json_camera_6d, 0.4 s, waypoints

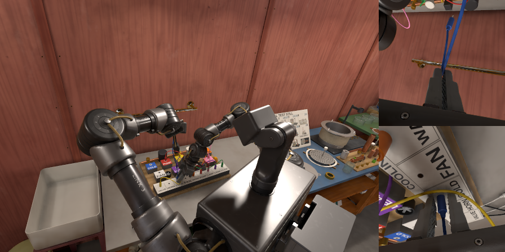R -60 289 1161, -50 78 37, 19 52 -83, 19. L -70 8 1000, -2 3 100, -100 -7 -2, 3. Camera 922, 7 -86 -51
{"right": {"position": [-0.060, 0.289, 1.161], "rotation": [0.845, 0.344, 0.409, 0.191, 0.520, -0.832], "gripper": 0.019}, "left": {"position": [-0.070, 0.008, 1.000], "rotation": [-0.069, 0.997, -0.033, -0.997, -0.069, -0.019], "gripper": 0.003}}

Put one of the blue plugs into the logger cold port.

{"right": {"position": [-0.063, 0.287, 1.160], "rotation": [0.846, 0.342, 0.408, 0.193, 0.517, -0.834], "gripper": 0.040}, "left": {"position": [-0.072, 0.007, 1.001], "rotation": [-0.067, 0.997, -0.033, -0.998, -0.068, -0.019], "gripper": 0.000}}
